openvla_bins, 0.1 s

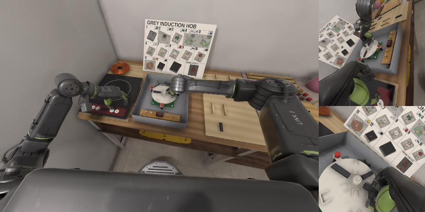R 83 -76 666, 0 52 85, 17 -84 51, 3, tips 18 33 106, 18 58 108, 7 45 62, -10 43 55, -22 42 51. L -204 -3 542, 2 55 84, -83 47 -29, 37, tips 15 -21 124, 23 -73 125, 7 -72 125, -10 -40 66, -22 -39 60. Base. Head 3 55. Camera 551, 0 -57 -82

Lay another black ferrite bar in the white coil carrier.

128 129 129 128 128 128 0 128 128 128 128 128 128 128 128 128 128 128 128 128 128 128 128 128 128 128 128 128 98 128 128 128 128 128 128 128 128 128 128 128 128 128 128 128 128 128 128 128 128
